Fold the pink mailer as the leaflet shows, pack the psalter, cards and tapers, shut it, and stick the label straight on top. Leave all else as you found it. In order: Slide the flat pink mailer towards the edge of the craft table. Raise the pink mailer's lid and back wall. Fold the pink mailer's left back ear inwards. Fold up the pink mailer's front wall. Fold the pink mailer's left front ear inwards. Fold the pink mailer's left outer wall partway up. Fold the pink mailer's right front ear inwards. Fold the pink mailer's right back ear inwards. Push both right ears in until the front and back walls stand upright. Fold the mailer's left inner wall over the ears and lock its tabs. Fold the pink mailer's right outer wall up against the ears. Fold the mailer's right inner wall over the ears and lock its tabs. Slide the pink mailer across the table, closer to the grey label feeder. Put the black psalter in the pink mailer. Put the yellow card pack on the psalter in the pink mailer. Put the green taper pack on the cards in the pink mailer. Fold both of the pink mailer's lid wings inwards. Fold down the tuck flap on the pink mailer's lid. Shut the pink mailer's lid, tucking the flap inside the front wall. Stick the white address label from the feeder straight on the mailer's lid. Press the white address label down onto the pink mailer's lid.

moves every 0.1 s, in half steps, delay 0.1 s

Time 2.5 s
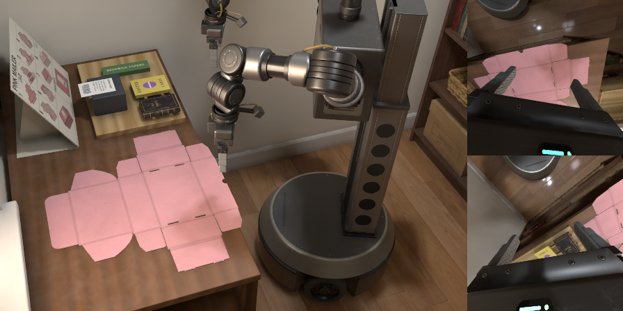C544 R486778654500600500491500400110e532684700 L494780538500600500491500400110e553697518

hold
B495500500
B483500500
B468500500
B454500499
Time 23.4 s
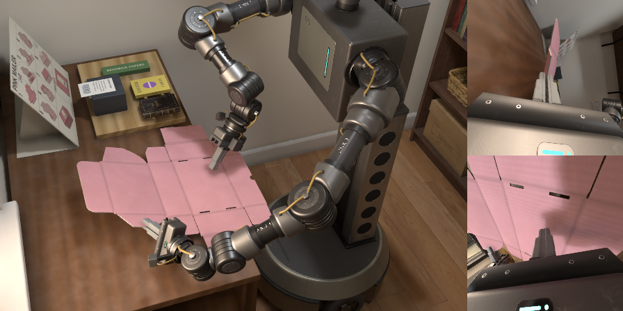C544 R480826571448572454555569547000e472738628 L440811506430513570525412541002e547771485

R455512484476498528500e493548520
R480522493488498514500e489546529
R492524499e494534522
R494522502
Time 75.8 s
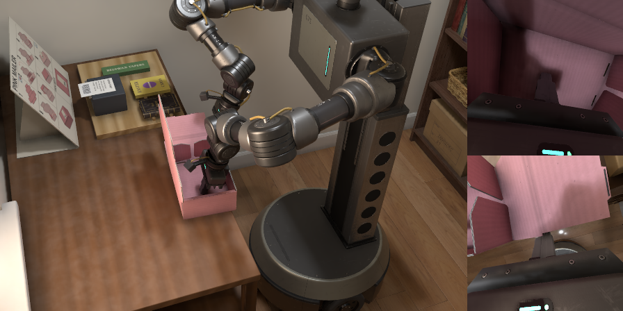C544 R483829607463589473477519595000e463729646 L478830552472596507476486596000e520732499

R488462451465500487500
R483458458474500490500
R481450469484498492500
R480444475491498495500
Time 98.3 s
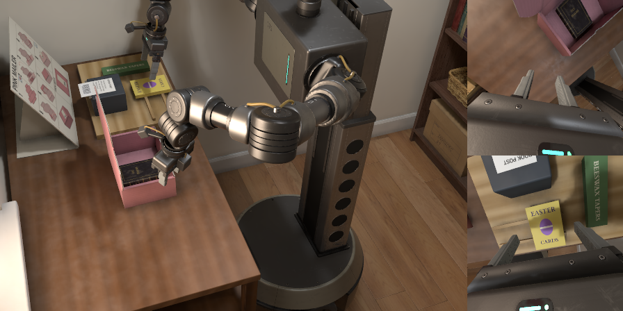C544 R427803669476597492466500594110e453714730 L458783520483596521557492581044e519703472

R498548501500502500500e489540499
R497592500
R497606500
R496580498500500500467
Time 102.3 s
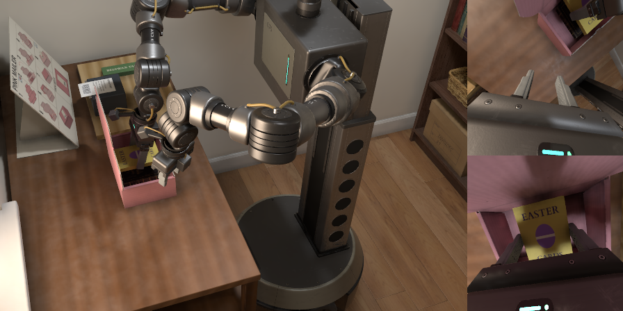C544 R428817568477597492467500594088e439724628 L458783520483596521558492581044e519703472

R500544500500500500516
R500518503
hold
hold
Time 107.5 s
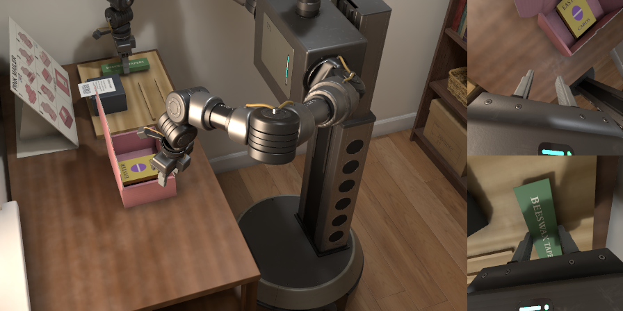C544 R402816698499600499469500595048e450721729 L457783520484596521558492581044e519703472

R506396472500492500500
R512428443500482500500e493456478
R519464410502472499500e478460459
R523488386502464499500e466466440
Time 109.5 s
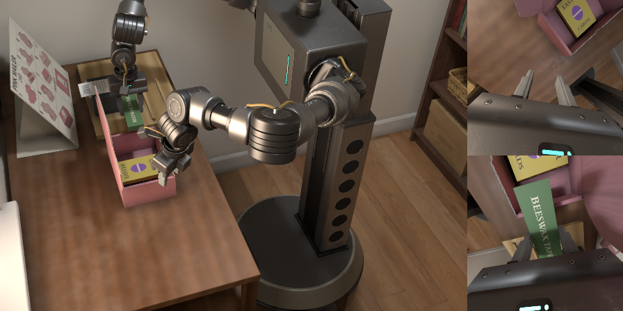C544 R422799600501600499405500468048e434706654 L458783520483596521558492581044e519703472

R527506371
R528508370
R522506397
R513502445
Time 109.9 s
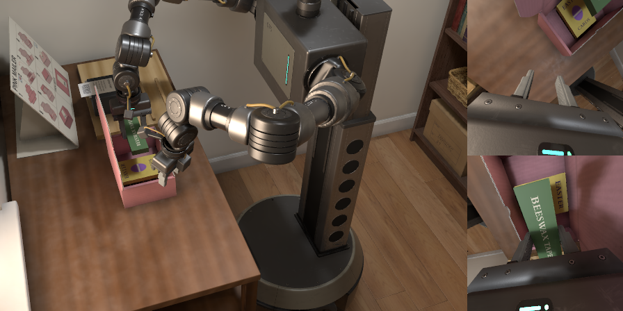C544 R427801575501600499406500466048e440710630 L458783520484596521558492581044e519703472

hold
hold
hold
R500500500
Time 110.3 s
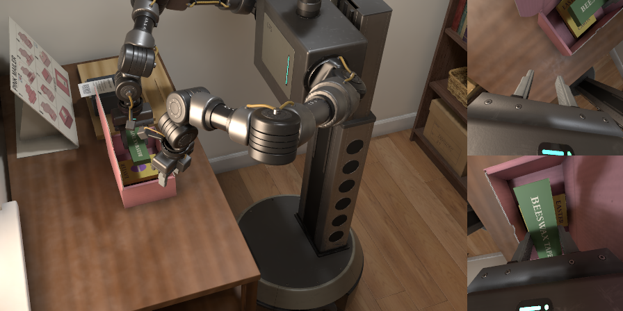C544 R428801571500600498406500466048e441710629 L458783521484596521558492581044e519703472

hold
R500520500
R500554500
R500582500
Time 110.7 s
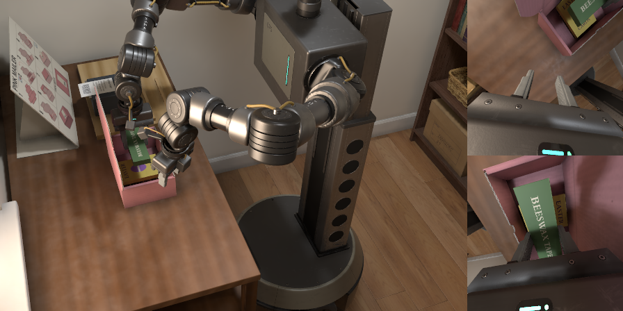C544 R428804571500600499406500466048e441713628 L458783520483596521558492581044e519703472

R499586498
R502572499
R502546499
R500524500500500500515 L481482505498514501500
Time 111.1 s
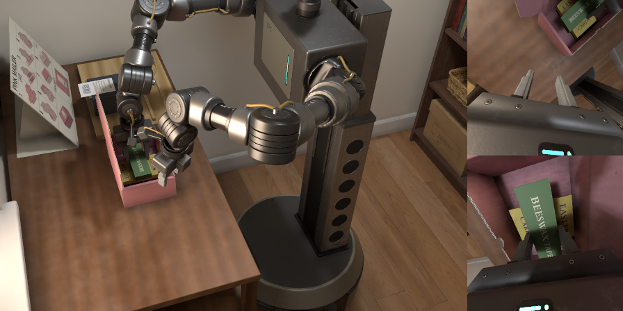C544 R428819571501600499406500466048e440723626 L458783520484596521557492581044e519703472

L446452512494538505500
R501478502 L411436516492556506500
R500430503 L394444516492562506500
R496394508497500500500 L386470512495558504500
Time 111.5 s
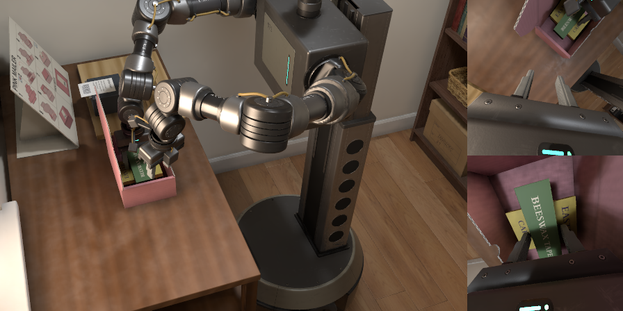C544 R428818571501600499406500467063e440721627 L446775522487597522577496564044e509696482

R497384515 L381494506497556500500
R491396535493500498493 L402508500499542498500
R483408556489500496500 L444508500498522501500
R474416578485500494491
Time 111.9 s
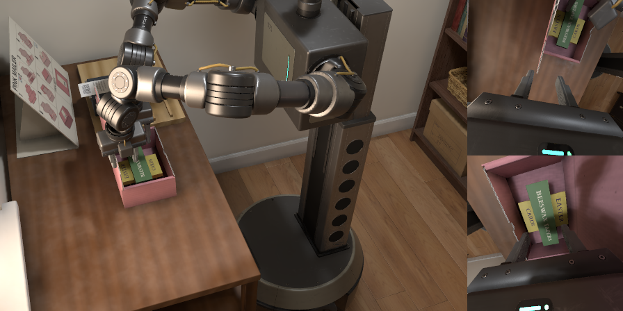C544 R427797575501600495406499466056e438706639 L426773523495597524594496535044e493696502

R478420586484500492500
R474422584484500492494
R464428581484500492500 L500500500500500500500
R446444567487500493500
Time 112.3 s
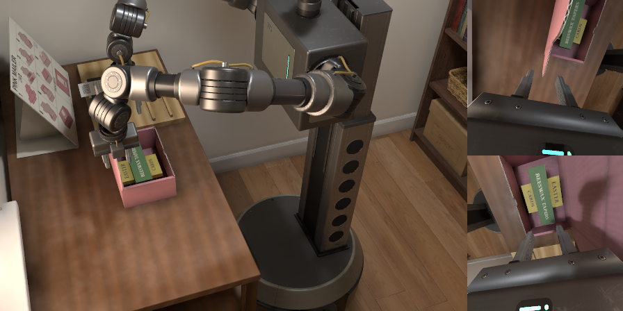C544 R422781591505599484406500466044e435699663 L425773523494597523594498534044e493696501

R424462549491500495500
R401476529496500495500
R390484514499500496500
R408490505499500496500
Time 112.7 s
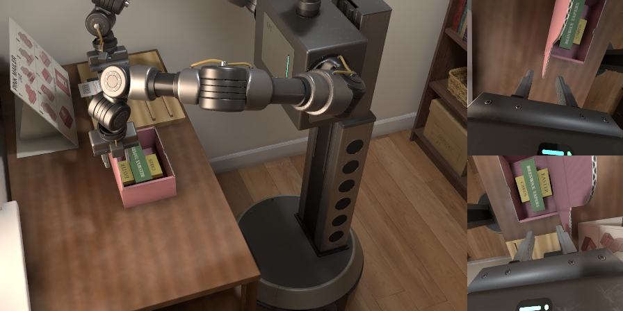C544 R406774600509597478406501466044e436698665 L425773524494597523594498534044e493696501

R447496503
hold
hold
hold
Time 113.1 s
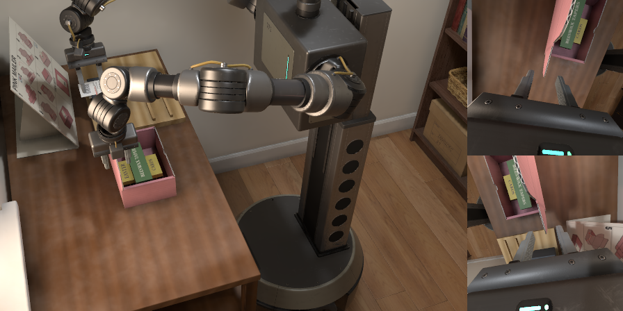C544 R396773601511597478406503466044e436699660 L425773523494597524594497534044e493696501

hold
hold
L500502497
L500502497
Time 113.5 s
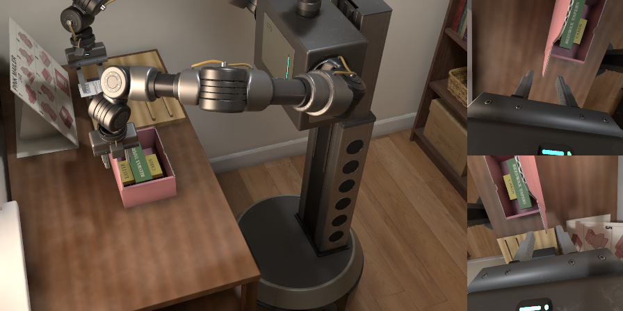C544 R397773601511597478406503466044e436699660 L425773523494597524594497534044e493697501

hold
hold
hold
R504524495 L498524507
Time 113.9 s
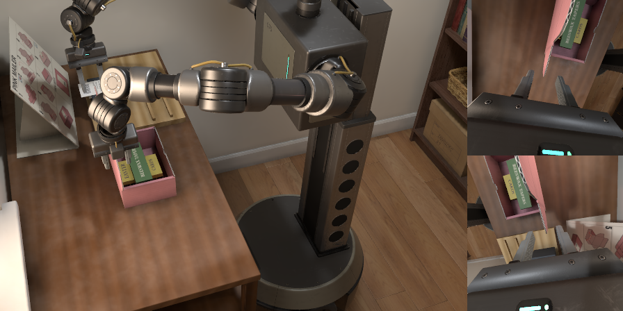C544 R397773601511597478406503466044e436699660 L425774523494597524594497534044e493697501

R507548490 L497546515
R507566487 L495564519
R505562486500500500460 L493558518500498500460
R505542491500500500460 L497540512500498500460
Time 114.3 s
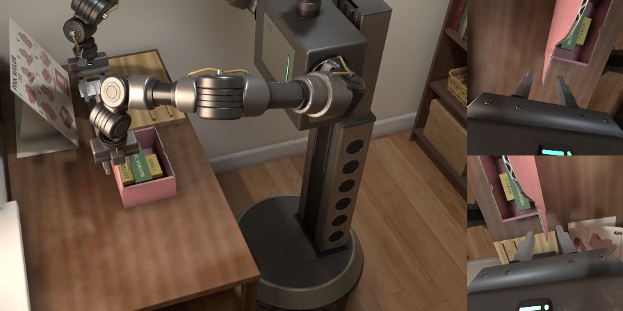C544 R398784599511597478406503466044e434705659 L424784526494597523594497535044e490703501

R504514495498500501460 L502514506501500502460
R502498499498500501467
L503498500500500500469
hold
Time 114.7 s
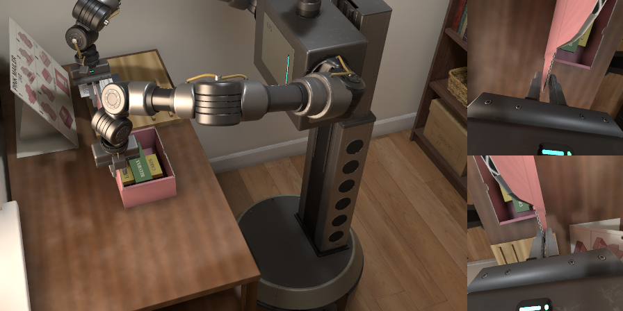C544 R398786598510597478406502466002e433706660 L424786527494597524594498535003e490704500

hold
hold
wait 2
R501500502501504502500 L500500500500496500500
R507500502501524502500 L507500502500476500500
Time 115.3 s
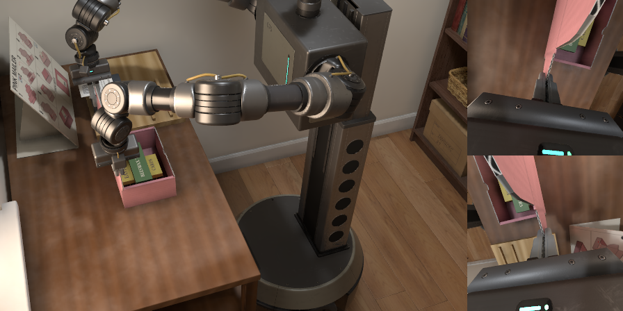C544 R398786598511597478406502466002e433706660 L424786527494597524594497535002e490704500

R515500503503548500500 L513500507498452501500
R522500503501562502500 L520500513498438501500
R527500502501566502500e497502542 L521500517498436501500e521502469
R527500499500564503500 L519502518498436501500e517502477
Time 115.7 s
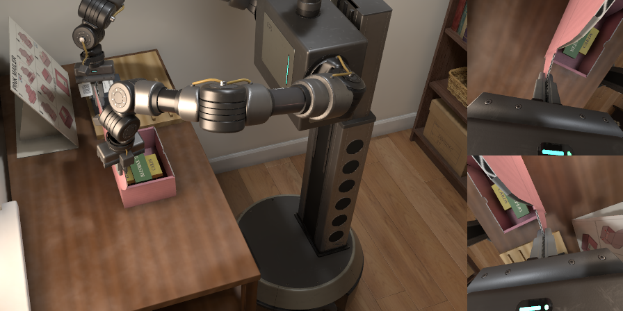C544 R401786599502597477400501497002e432707668 L427786528486597519578499562002e494705494

R528500496500564503500 L516502521498436501500e509502488
R527500492500566500500 L516502523500434500500e502504496
R527500489500566500500 L514502525500434500500e495502506
R526500488498566501500 L512502526501436502500e490500513
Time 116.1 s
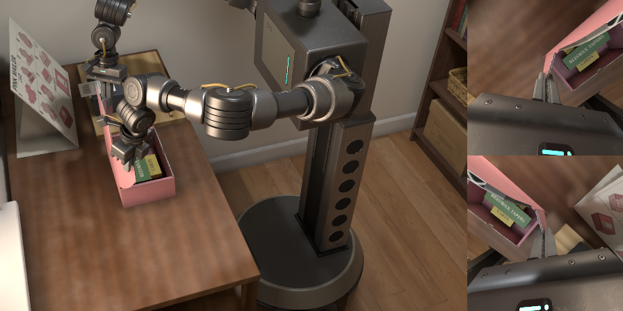C544 R406786598490597478409500541002e432708670 L430786532478597511544500590002e495705492

R525502486498564501500e504488472 L510502525500438503500
R522502483498564501500e508478461 L505502526501436502500
R520502480498564501500e512470450 L504502528501434502500e476490541
R519502478498564501500e514472443 L500502526501436502500e475480550
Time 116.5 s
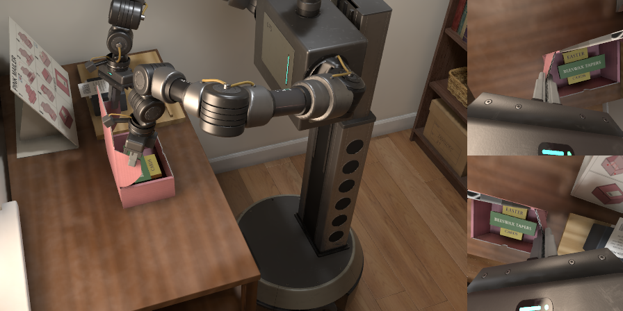C544 R411786595480596483435499576002e433705664 L432786537474596500502501600002e492705497

R517502479497562502500e516470442 L500502526501440504500e479472554
R523506487493550510500e515472458 L508508524498452514500e486474541
R530514497488532524500e510484477 L521514521494468525500e492484526
R539524508485516539500e504498482 L535526519488484540500e491500517
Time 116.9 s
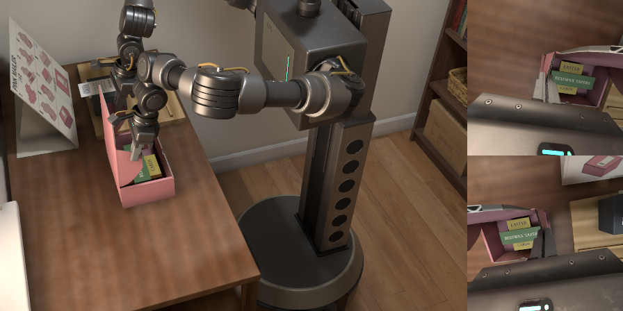C544 R414787592469594489468500595002e436700656 L432787542469594489466500594002e489700506

R543534513482506549500e505508461 L542534515482494549500e480508536
R544542514480500556500e523500412 L542542515480498556500e462500585
R538544513480500553500e549494357 L538544513480500553500e449494643
R525530509487500535500e548494375 L526530510487500535500e459496627
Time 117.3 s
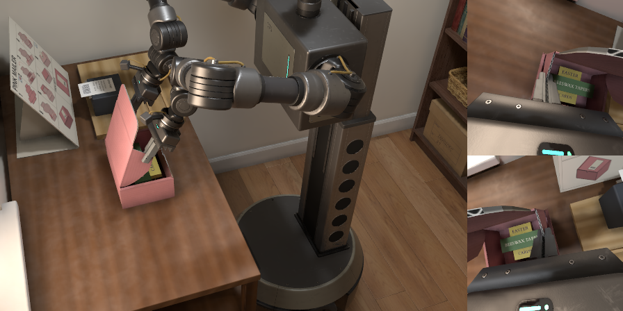C544 R422793594438576479471503596002e440700640 L440793545439576476461498592002e483700521

R511512504 L512512503e483498563
L500502500498500501500
L499502498500500500500
hold
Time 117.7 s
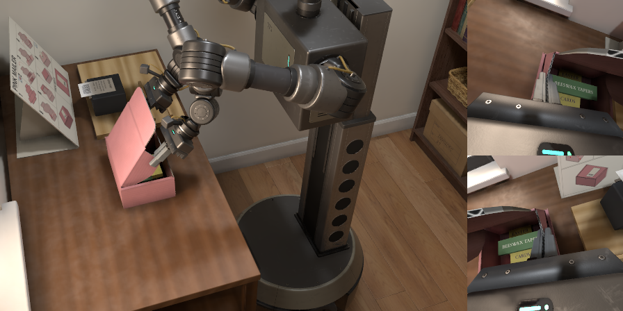C544 R425796595431568477471503596002e443699632 L442796546432568474462497593002e481700528

hold
L500502500500500500520
hold
hold
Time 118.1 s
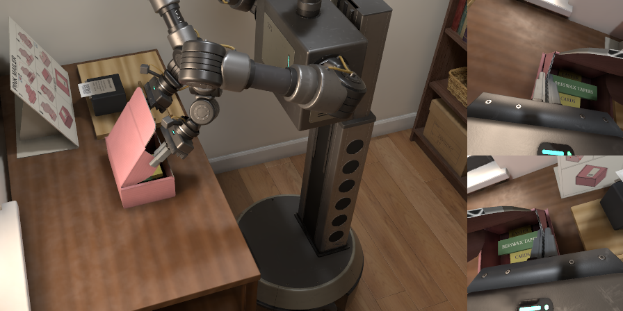C544 R425796595431568477471503596002e443699633 L442796546432568474463497593017e481700528

R500502500500500500500
L514484505502500499500
L540456512503502498500e521440524
L551442511518500494500e542424473
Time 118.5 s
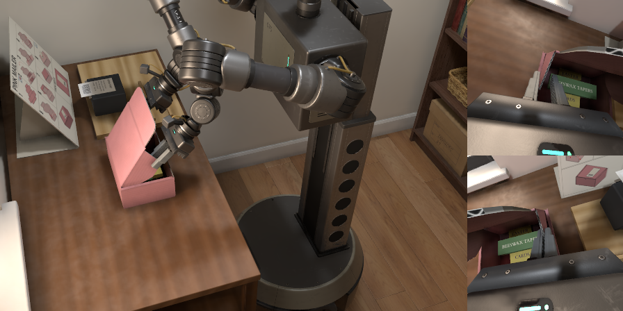C544 R425796595431568477471503596002e443699632 L445793547432569476463496593022e482696530

R500502500 L538454501540498487500e569452366
L518470484558496480500
L504478472567496479500
L500478474571498478500
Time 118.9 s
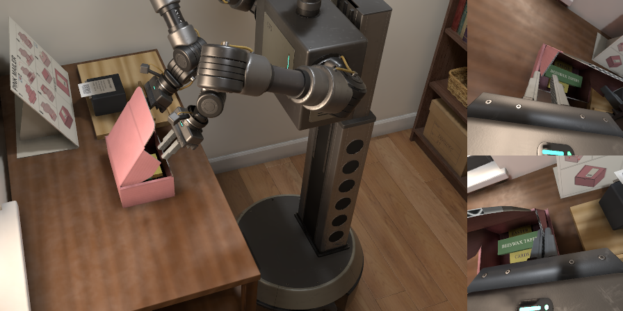C544 R425796595430568477471503596002e443699632 L451786545441580498459471587022e498692498

L500476480571498478500
L501474484573498479504
L499476486573496479500e603572401
L497478487573496479508e585568427
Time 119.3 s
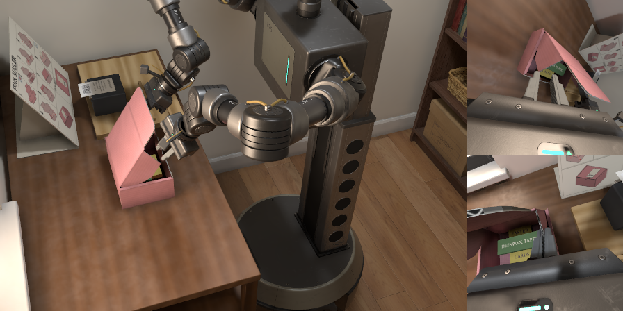C544 R425796595430568477471503596002e443700632 L451781542452580536450442565024e520706470

L494476489571496478500e567568446
L492478496570498479500
L491478502570496479500
L490480507570496479500
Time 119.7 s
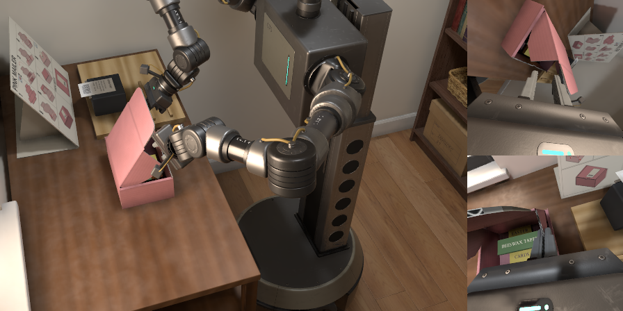C544 R425796595430568477471503596002e443700632 L450777541462562569439427532030e530720461

L490480510570496479500
L489482511570496479500
L487482513570496479500
L487482515567496479500
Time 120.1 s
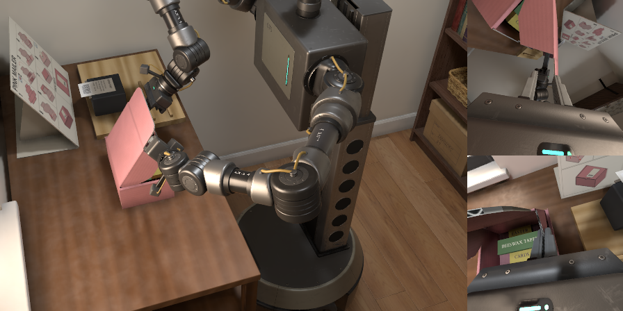C544 R425796595430568477471503596002e443699632 L448773543467530590428431496030e532736459

L487482520565496480500
L484486532553496484500
L479492549531498491500e470548520
L479496549513498497470
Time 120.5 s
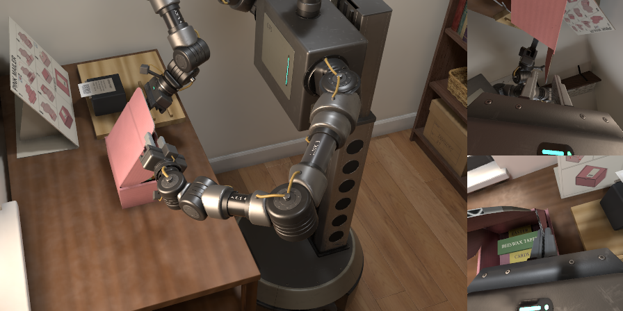C544 R425796595430568477471503596002e443699632 L445771549467501594421445473030e530750462

L488498530
hold
L500500500500500500500
hold
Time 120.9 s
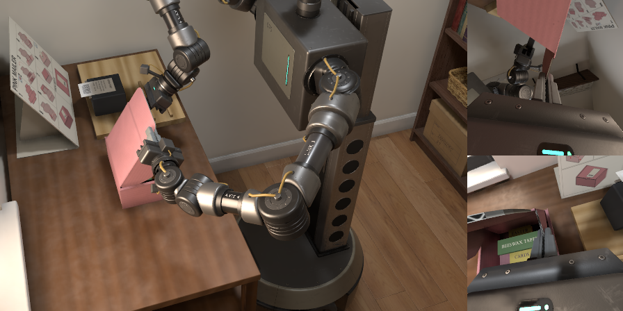C544 R425796595430568477471503596002e443700632 L443770553466500594421445472002e527751463

hold
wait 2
R500500500499500498520
hold
hold
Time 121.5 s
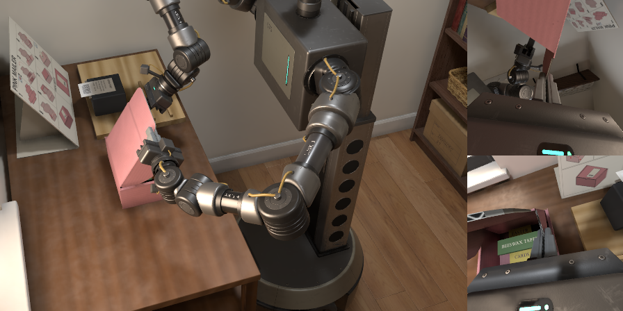C544 R425796595430568477471503596013e443700632 L443770553466500594421445472002e527751463

hold
hold
hold
R512486506502500499500
R538458516503498498500e543434480
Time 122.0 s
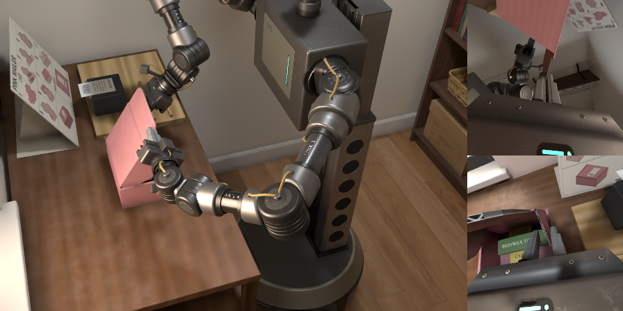C544 R425796595431568476471503596022e444699632 L443770553466500594421445472002e527751463

R551432524507496490489e547398515
R545416529513496475500e526390589
R530412530518496458478e501406656 L504506502494500512500
R519408531520496447500e504422669 L509512505487500535500
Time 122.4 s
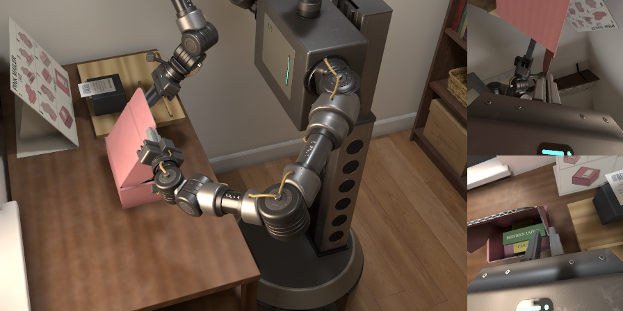C544 R433783599439576480469501595004e449680645 L444770552466500594422445472002e527751463

R516424523517494454500 L516518508480500556500
R512456509509496473500 L519524508476500564500
L518526507476500567500
R500500497 L515526503477500568500
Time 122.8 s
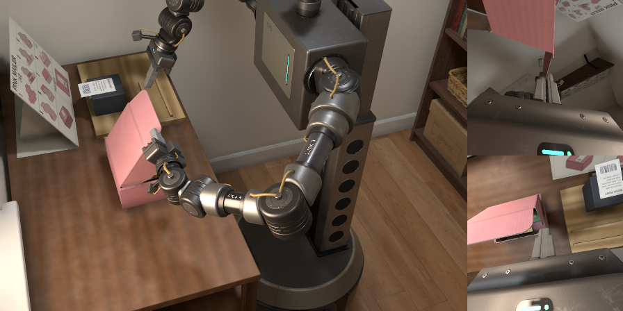C544 R436771603460591486467500594000e451673661 L447774554466500594446418481002e528751463

L512528503476500567500e498500501
L511530504476500567500e496498501
L508530504476500567500
L507532502476500567500
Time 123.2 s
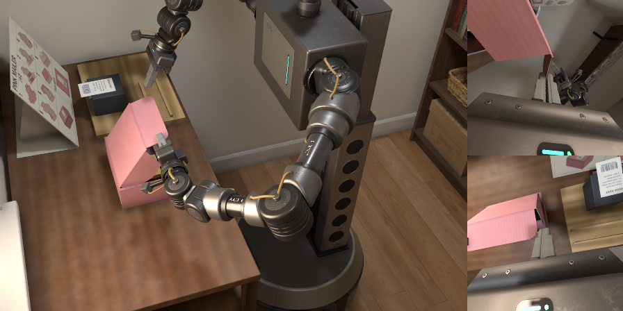C544 R436771603460591486467500594000e451673661 L449779555466500594488401495002e528752463

R512504476 L504530502476500567500
R533512434 L500530500474500568500
R552520397 L499528498474500568500
R560524381e533512366 L496528495476500567500
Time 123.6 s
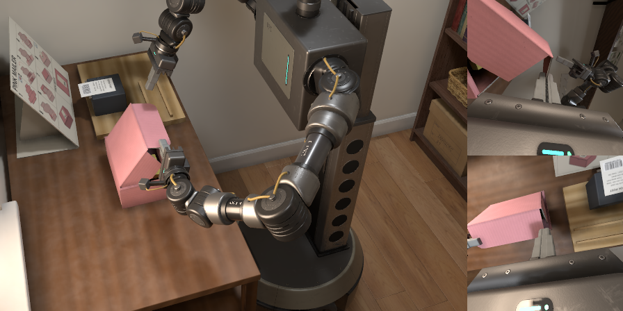C544 R440772595460591486467500594000e453674649 L449785555466500594532406512002e526753464

R558524385e539516374 L500520497
R554526393e540522385 L508504504502500496500
R541530415e532528410 L515490506515500461500
R523532444 L516484508518500445500
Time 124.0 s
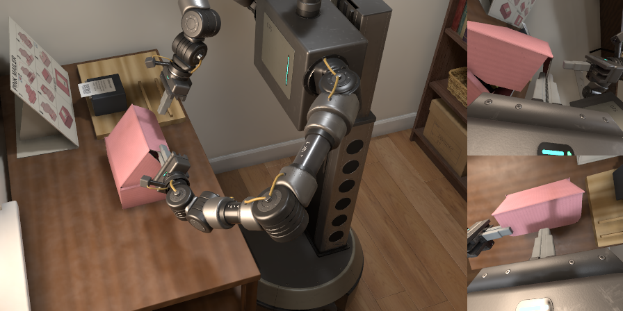C544 R450777573460591487467500594000e460678626 L450788555466500594546413516002e527754464

R506536468 L512488506516500455500
R499538476 L508494504509500475500
R498530481 L502498503504500492512
R501516489 L501494502
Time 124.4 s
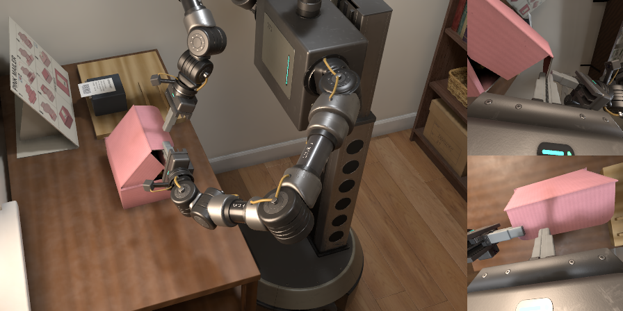C544 R452785566460591486467500594000e460684619 L452786556466500594523403508002e529754463

L507492487500502500500e505484494
L517494459
L500500442490502507496
L465504438478502517500
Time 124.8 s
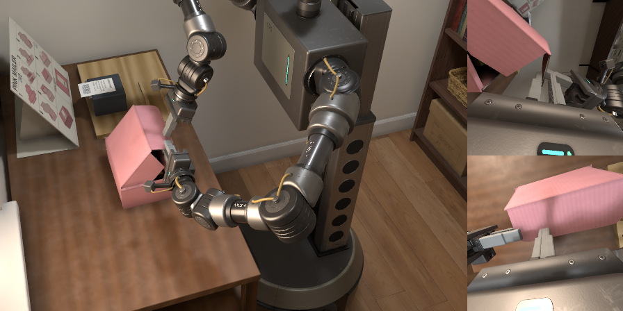C544 R452786565460591486467500594000e460685619 L454785551466500594523403508014e532751461

L426504446465506527486
L402506452457506533500
L399512467457506533500
L406518486462504529500
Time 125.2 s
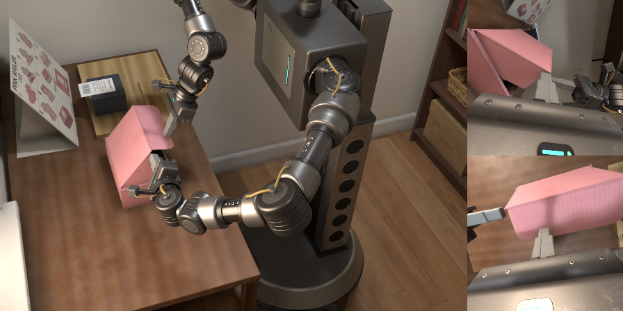C544 R452786565460591486467500594000e460685619 L440786540468516593541413529000e521743465

L424528523475504520500
L442538562487502510500
L466542577
L491538557e470516526
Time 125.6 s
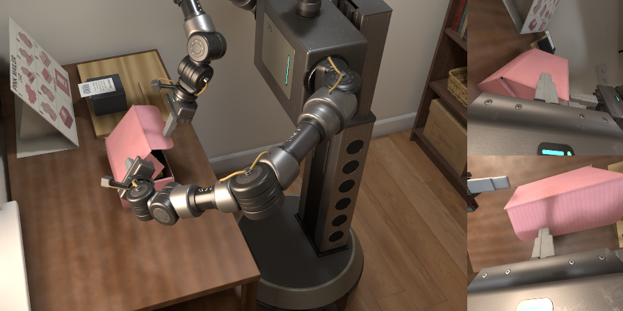C544 R452786565460591486467500594000e460685619 L426792546468526591551424539000e508745474

R498508501 L508528530e492512509
R496524498 L510514510e498502501
R493536498 L508508507e503502498
R490542497 L505506504e503502498
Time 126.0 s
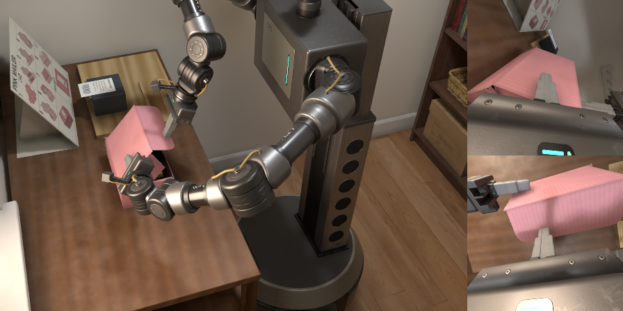C544 R452788565460591486467500594000e459687618 L426796552467526591551424540000e507746475

R486538495 L505508504
R484538495 L507508502
R480536493e473544498 L510508503
R477536493e470550500 L510510503
